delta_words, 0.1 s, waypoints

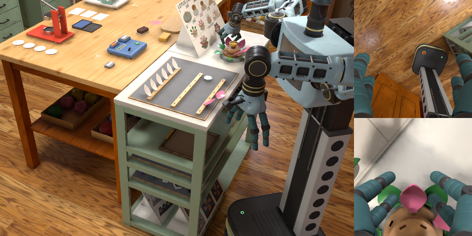R 308 993 2106, -9 88 46, 97 -2 24, 46, tips 19 -31 131, 19 31 131, -19 30 131, -19 -30 131. L 219 729 947, 0 100 0, -48 0 88, 112, tips 19 66 131, 19 -66 131, -19 -66 131, -19 66 131. Base. Camera 1918, 2 59 81, 100 -3 0

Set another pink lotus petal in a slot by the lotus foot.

R right 0 tipaway 0 open 1t500499500i500501500r500499500 L left 1 tipaway 0 B500500500
